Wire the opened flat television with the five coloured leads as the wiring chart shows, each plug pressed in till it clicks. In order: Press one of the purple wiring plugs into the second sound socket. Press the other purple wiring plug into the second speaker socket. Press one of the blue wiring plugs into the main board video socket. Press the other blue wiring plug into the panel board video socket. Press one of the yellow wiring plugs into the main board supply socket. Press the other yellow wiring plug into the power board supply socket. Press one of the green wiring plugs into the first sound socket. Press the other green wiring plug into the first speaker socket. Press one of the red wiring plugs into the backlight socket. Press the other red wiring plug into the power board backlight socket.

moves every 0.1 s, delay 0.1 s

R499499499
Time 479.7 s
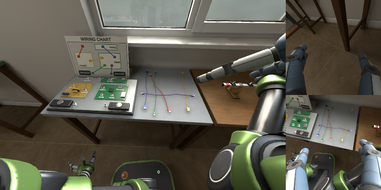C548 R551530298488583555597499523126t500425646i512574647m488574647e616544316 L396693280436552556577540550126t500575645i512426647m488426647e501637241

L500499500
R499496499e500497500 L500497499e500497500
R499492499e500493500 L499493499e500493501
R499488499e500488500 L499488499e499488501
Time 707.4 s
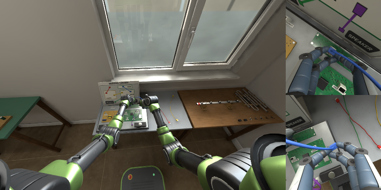C548 R506686383513593534597495476000t500488644i512515646m488493640e543650280 L463709405472593525583510556000t500509642i512482648m488506641e452635298

L496501498
L496501497
L498502496
L500502496
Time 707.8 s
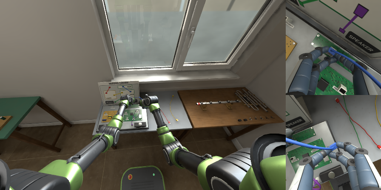C548 R506686383513593534597495476000t500488644i512515646m488493640e543650280 L462709405472593525583509556000t500509642i512482648m488506641e451636298

L501502496
L502502497
L502502499
hold
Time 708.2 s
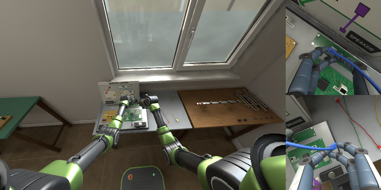C548 R506686383513593534597495476000t500488644i512515646m488493640e543650280 L462709405472593526583509556000t500509642i512482648m488506641e452636297

L501502500
L500502499
hold
Lt500477487i500533484
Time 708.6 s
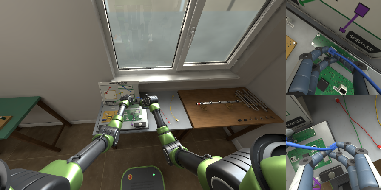C548 R506686384513593534597495476000t500488644i512515646m488493640e543650280 L462709405472592526582510556000t500508642i512482648m488506641e452635298

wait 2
L500504498
L500505498
L500506498
L500507498
L500509498
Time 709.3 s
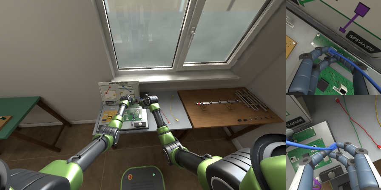C548 R506686384513593534597495476000t500488644i512515646m488493640e543650280 L462709406472592526582509556000t500508642i512482648m488506641e452636298

L500510498
L500510498
L500510498
L500510498
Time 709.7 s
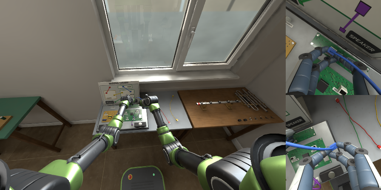C548 R506686384513593534597495476000t500488644i512515646m488493640e543650280 L462711406472592526582509556000t500508642i512482648m488506641e452635299

hold
L500507497
hold
hold
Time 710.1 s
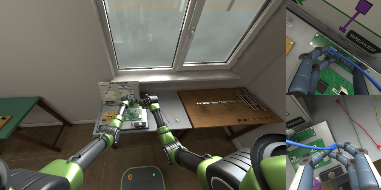C548 R506686384513593534597495476000t500488644i512515646m488493640e543650280 L462711406472592526582510556000t500508642i512481648m488506641e452635299

L500504497t500488495i500518494m500505497
L500501497t500501500i500501500m500501500
L500499498t500501500i500499500m500499500
L500497498t500502500i500498500m500498500
L500495499t500502499i500497499m500496500
Lt500508501i500494499m500485503
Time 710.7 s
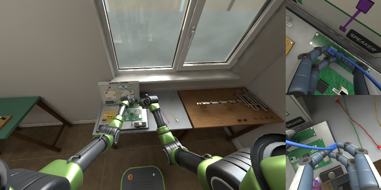C548 R506686383513593534597495476000t500488644i512515646m488493640e543650279 L462711405472593525583510556002t500511643i512479649m488504641e452635298

Lt500512502i500494498m500477505
Li500498499m500478505
Lt500506502i500501499m500484503
Ri500466480 Lt500503501
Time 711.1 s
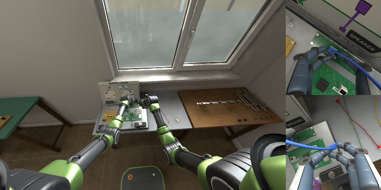C548 R506686383513593534597495476000t500488644i512515646m488493640e543650280 L462710405472593525583510556027t500522644i512474647m488482646e452635298

Lt500502501
Li500501500
hold
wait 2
L500499498
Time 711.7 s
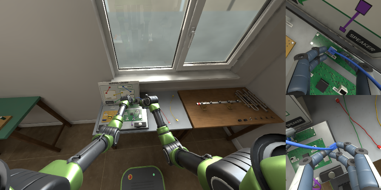C548 R506686383513593534597495476000t500488644i512515646m488493640e543650279 L462710405472593525583510556031t500524645i512476647m488477646e452635297

hold
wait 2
L498491491
L493483483
L479478474
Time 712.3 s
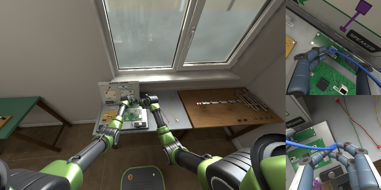C548 R506686383513593534597495476000t500488644i512515646m488493640e543650279 L462709404472593526583509556031t500524645i512476647m488477646e452636297

L464477470
L449479471
R499499500 L441481473501501500500
R494501505500501500500 L440482468503503498500
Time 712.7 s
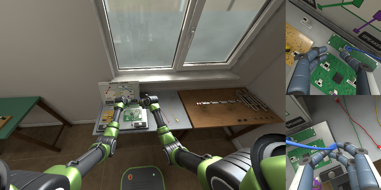C548 R506686383513593534597495476000t500488644i512515646m488493640e543650280 L451702396472593526583509556031t500524645i512476647m488477646e447644286

R487503511500503500500 L445482460505505497500
R477506517500505500500 L456481448508507495500
R469510520500508500500 L468479440510508494500
R463515520500509500500 L482477434511509493500
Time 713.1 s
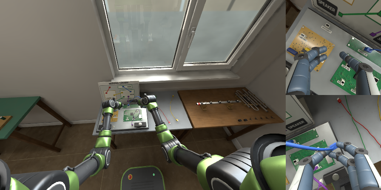C548 R500688388515593533596495472000t500488644i512515646m488493640e540648284 L434696381479592534586501550031t500524645i512476647m488477646e441652267

R461521516500511500500 L494473432513510493500
R460525509500511500500 L505469433514510493500
R461527502501511500500 L512466436514510493500
R467523491501508500500 L516464442514510494500
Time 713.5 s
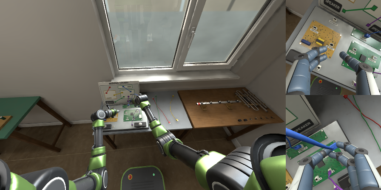C548 R490694392518593531592494462000t500488644i512515646m488493640e534644290 L433689364489588547590489542031t500524645i512476647m488477646e442656250

R474518482501506501500 L518465449513509495500
R485512477 L517469459511507496500
R493508477 L515474468509505497500
R499505483t500527484i500473488 L510483480
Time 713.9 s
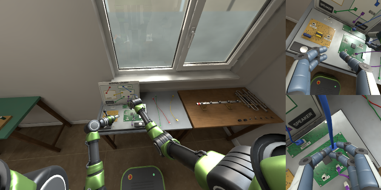C548 R482700388520593530590495456000t500488644i512515646m488493640e530643289 L438678349498581559593480531031t500524645i512476647m488477646e447656231

L506491489503502499500
R501501496500499500500
hold
hold
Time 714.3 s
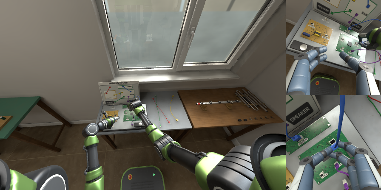C548 R481701385520593530590495457000t500491642i512518648m488494640e531645286 L440675345500578562593477528031t500524645i512476647m488477646e448655225

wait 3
R501499499
hold
hold
R502505503499500498500
R503511506498500496500
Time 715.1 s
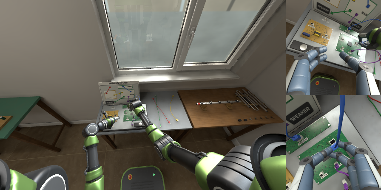C548 R482701385520593530590495457000t500491642i512518648m488494640e531645286 L440675345501578562593477528031t500524645i512476647m488477646e448655225

R502515509
R502515508
R502512506
R503508503
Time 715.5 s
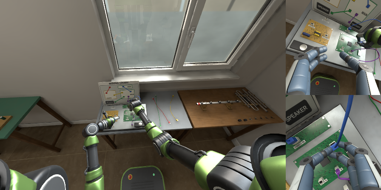C548 R482706387523593528590491457000t500491642i512518648m488494640e529643289 L440675345501578562593477528031t500524645i512476647m488477646e448655225

R502504502
R501502502
R499501501
R497501501
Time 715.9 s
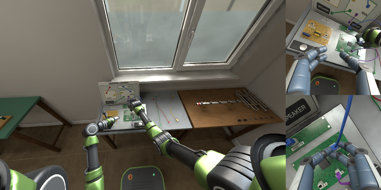C548 R482708388523593529590491457000t500491642i512518648m488494640e529642291 L440675345501578562593477528031t500524645i512476647m488477646e448655225

R497501499
R497500497
R499500495
R501500494
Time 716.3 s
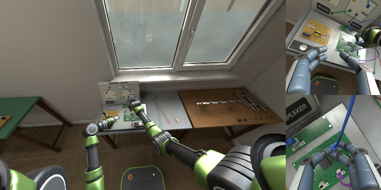C548 R482708388523593529590491457000t500491642i512518648m488494640e528642291 L440675345501578562593477528031t500524645i512476647m488477646e449655225

R504500496
R505500498
R505501500
R504502501
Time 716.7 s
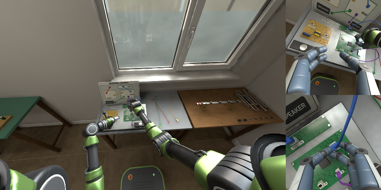C548 R482708388523593529590491457000t500491642i512518648m488494640e529643290 L440675345501578562593477528031t500524645i512476647m488477646e448655225

R502502502
R501502503
R499502502
R498502501
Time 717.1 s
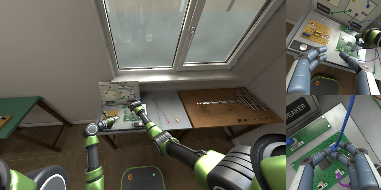C548 R482708389523593529590491457000t500491642i512518648m488494640e529642291 L440675345501578562593477528031t500524645i512476647m488477646e449655226

R498503499
R498503497
R499503496
R501503495
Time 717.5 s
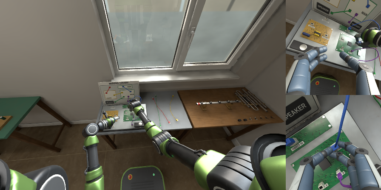C548 R482709388523593529590491457000t500492642i512518648m488494640e528642291 L440675345501578562593477528031t500524645i512476647m488477646e448655226

R502503496
R503503498
R503503499
R503503500
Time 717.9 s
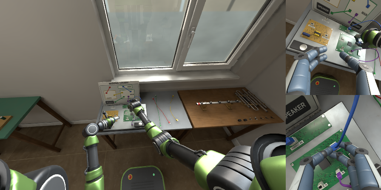C548 R482709388523593529590491457000t500491642i512518648m488494640e529642291 L440675345501578562593477528031t500524645i512476647m488477646e448655226

R502504500
hold
R501504499
hold
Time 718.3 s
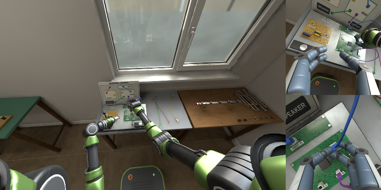C548 R482709388523593529590491457000t500492642i512518648m488494640e529642291 L440675345501578562593477528031t500524645i512476647m488477646e448655226

hold
R501505499
R501506499
R501507499
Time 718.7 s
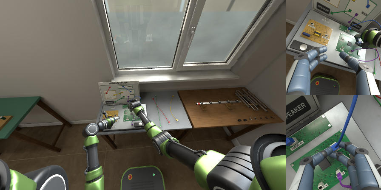C548 R482709389523593529590491457000t500492642i512518648m488494640e528642291 L440675345501578562593477528031t500524645i512476647m488477646e448655226

R501508498
R501509498
R501509498
R501509498
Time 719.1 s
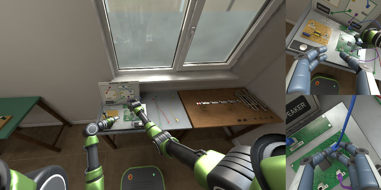C548 R482710389523593529590491457000t500492641i512519648m488494640e528642292 L440675346501578562593477528031t500524645i512476647m488477646e448655226

Rt500521487i500468485
hold
hold
hold
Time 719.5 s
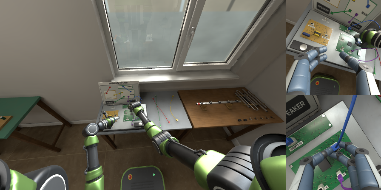C548 R482710389523593529590491457000t500492641i512519648m488494640e528642292 L440675346501578562593477528031t500524645i512476647m488477646e448655226

R501506498499500500500
Rt500521488i500470486
R501504498t500517491i500472488m500496498
R502501498t500503498i500486494m500510503
R502499498t500487504i500500498m500521506
R501498498t500483504i500505499m500526506
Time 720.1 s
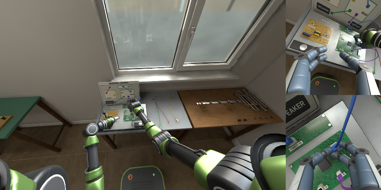C548 R482710388524593529590491457000t500491641i512519648m488498640e528641292 L440675345501578562593477528031t500524645i512476647m488477646e448655226

R501497499t500483504i500506499m500523505
Rt500491502i500505500m500520504
Rt500498500i500502500m500508501
Rm500502500
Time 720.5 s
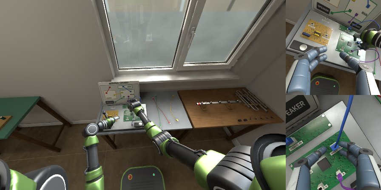C548 R482710388523593528590491457033t500474646i512524646m488525647e528642291 L440675345501578562593477528031t500524645i512476647m488477646e448655225

hold
Rm500499500
Rm500499500
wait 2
R501492497
R501482494
R502466493
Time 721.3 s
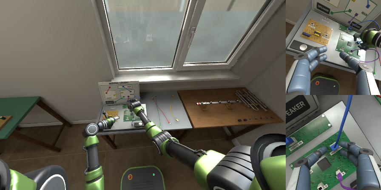C548 R482709388523593528590491457032t500475645i512524647m488524647e529642290 L440675345501578562593477528031t500524645i512476647m488477646e448655225

R503450494
R506439496499500499500
R510434496498500498500
R514433499500500500500
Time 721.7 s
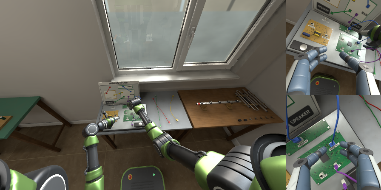C548 R483697386523593529590491457032t500475645i512524647m488524647e530644288 L440675345501578562593477528031t500524645i512476647m488477646e448655225

R516434502505500503500
R524445496510497507500
R535461482513494508500
R545480466513490508500
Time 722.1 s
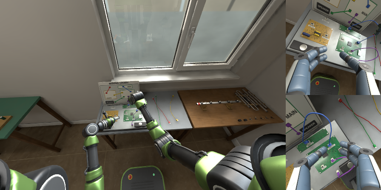C548 R487677386521592532590494457032t500475645i512524647m488524647e532645287 L440675345501578562593477528031t500524645i512476647m488477646e449655225

R550493455511488507500
R551500449511488507500
R551503448511487507500
R549504449511488507500
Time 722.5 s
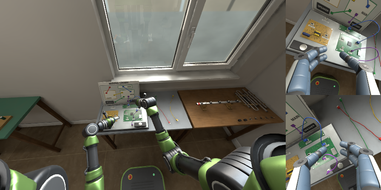C548 R502672374507588547595509470032t500475645i512524647m488524647e548655264 L440675345501578562593477528031t500524645i512476647m488477646e448655225

R545504451512489507500
R538503456511492507500
R531503463510494507500
R521502474507497505500
